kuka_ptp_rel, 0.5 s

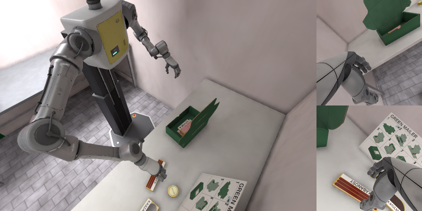R joints 33 76 -90 97 -11 -29 113, 520 -458 878, 1 0 -100, 100 -8 1, 75, tips 11 6 134, 25 97 136, 6 97 135, -12 97 131. L joints -17 47 -32 139 6 -64 37, 371 272 961, 0 0 -100, -97 26 0, 69, tips 12 -8 134, 25 -93 135, 7 -94 136, -11 -94 131. Torso joints 921. Base. Camera 655 -650 1723, -27 58 -77, 93 37 -5

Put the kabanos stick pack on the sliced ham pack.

R: PTP_REL {A1 -0.31, A2 -0.36, A3 0.21, A4 -0.63, A5 -0.33, A6 0.27, A7 0.19}
R: GRIP(75.3)
L: PTP_REL {A1 0.06, A2 -0.04, A3 -0.04, A4 0.03, A5 -0.03, A6 -0.10, A7 0.01}
L: GRIP(69.4)
